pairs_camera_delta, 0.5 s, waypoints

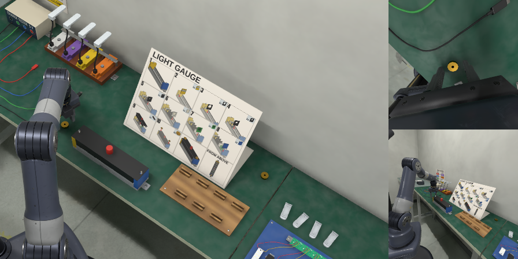R -440 -26 1829, -9 57 81, 76 -49 43, 48. Base. Camera 1536, 9 -58 -81

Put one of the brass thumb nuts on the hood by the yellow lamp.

position x=-1 y=+6 z=+7 rotation rx=+0.0 ry=-0.3 rz=-0.4 grip=-40 | base forward=+0 left=+0 turn_left=+0.0
